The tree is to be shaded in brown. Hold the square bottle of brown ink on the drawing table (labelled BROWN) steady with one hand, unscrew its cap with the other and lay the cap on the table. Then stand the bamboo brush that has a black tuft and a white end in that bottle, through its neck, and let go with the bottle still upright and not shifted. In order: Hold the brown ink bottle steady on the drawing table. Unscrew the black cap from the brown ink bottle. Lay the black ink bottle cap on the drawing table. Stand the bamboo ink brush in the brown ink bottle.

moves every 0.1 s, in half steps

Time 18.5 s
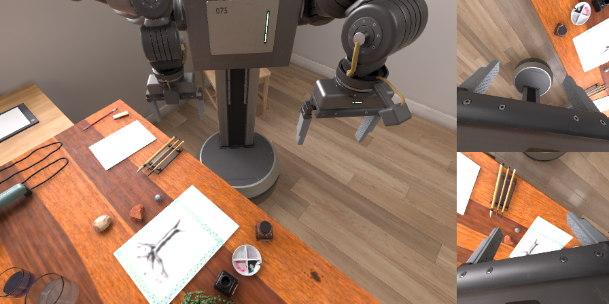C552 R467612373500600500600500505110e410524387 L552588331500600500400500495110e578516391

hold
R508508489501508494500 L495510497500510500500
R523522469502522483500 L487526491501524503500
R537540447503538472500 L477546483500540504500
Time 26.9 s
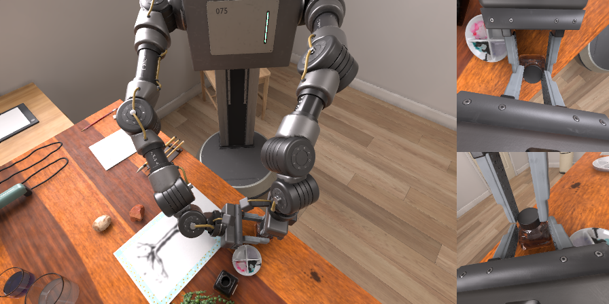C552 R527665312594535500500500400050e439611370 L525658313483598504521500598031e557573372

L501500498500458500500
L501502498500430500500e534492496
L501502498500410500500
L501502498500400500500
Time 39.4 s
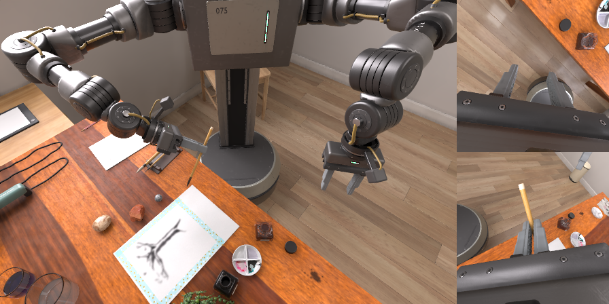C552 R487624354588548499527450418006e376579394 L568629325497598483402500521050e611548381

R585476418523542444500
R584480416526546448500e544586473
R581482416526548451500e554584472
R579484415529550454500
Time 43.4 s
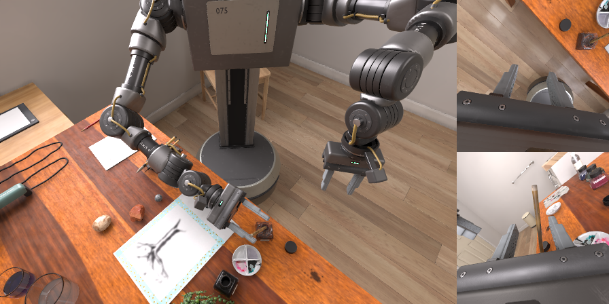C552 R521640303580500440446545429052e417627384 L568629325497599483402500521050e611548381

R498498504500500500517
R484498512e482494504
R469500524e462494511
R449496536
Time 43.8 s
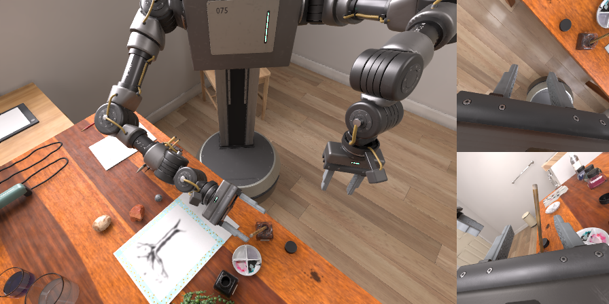C552 R516640307580500440446545429069e413626385 L568629325497599483402500521050e611548381

R439492547
R433484548
R439482547
R449480541
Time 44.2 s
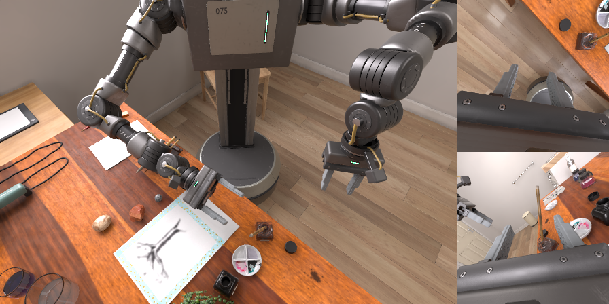C552 R503637317580500440446545429069e398624393 L568629325497599483402500521050e611549381

R461484531
R477490517
hold
R500500500
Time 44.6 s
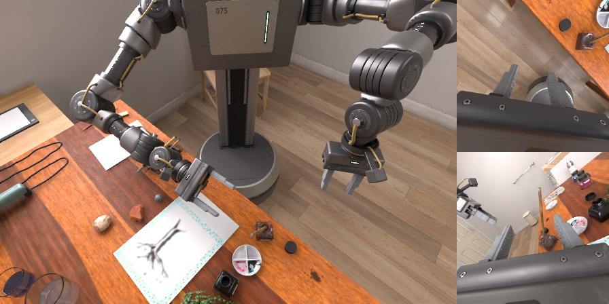C552 R499635320580500440446546429069e392623396 L568629325497599483402500521050e611549381

hold
hold
hold
hold
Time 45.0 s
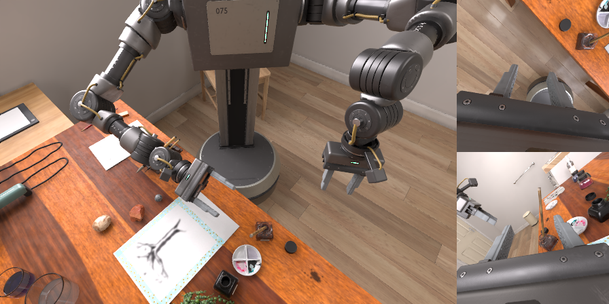C552 R499635320580500440446546429069e392623396 L568629325497599483402500521050e611549381

hold
hold
hold
hold
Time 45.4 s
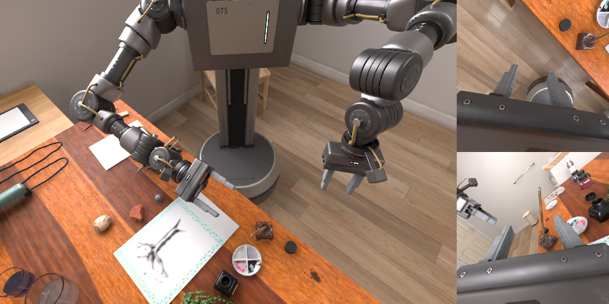C552 R499635320580500440446546429069e392623396 L568629325497599483402500521050e611549381

done
